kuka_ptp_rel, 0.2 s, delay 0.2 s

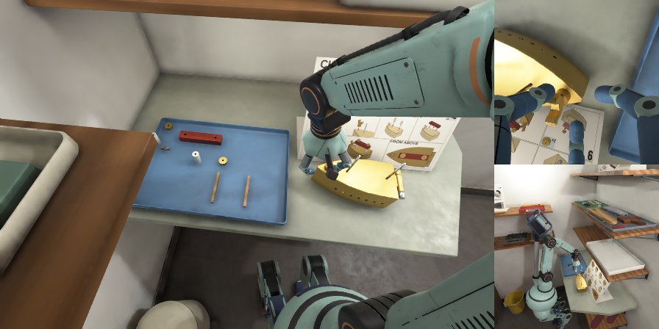R joints -6 -3 127 -21 49 -33, 318 -28 112, 0 -25 -97, 60 77 -20, 49, tips 0 -36 148, 27 16 146, -27 15 147. Torso joints 162. Base. Head -7 59. Camera 48 202 597, 51 -6 -86, -11 -99 0

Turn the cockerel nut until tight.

PTP_REL {A1 2.81, A2 -0.39, A3 0.21, A4 3.62, A5 -1.53, A6 -5.43}
GRIP(37.6)
SET_thumb({thumb_x 0.0, thumb_y 1.8, thumb_z -1.0})
SET_index({index_x -6.2, index_y -3.5, index_z -1.9})
SET_middle({middle_x 7.0, middle_y -3.4, middle_z -2.1})
